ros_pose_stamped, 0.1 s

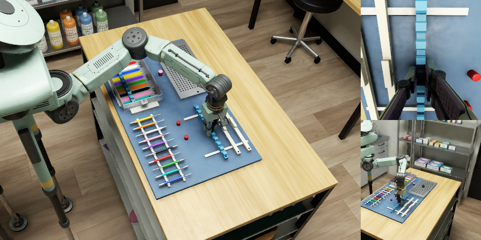R 745 -221 41, 0 0 -100, -100 0 0, 14. Base. Camera 186 -983 1289, 30 54 -79, 91 -41 6
pose: {position: {x: 0.7448, y: -0.2209, z: 0.0410}, orientation: {x: -0.707, y: 0.707, z: 0.000, w: 0.003}}
gripper: {position: 0.0136}
base: {forward: 0.0000, left: 0.0000, turn_left: 0.000}

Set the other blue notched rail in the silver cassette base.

pose: {position: {x: 0.7446, y: -0.2200, z: 0.0550}, orientation: {x: -0.707, y: 0.707, z: -0.001, w: 0.003}}
gripper: {position: 0.0004}
base: {forward: -0.0002, left: 0.0002, turn_left: 0.000}
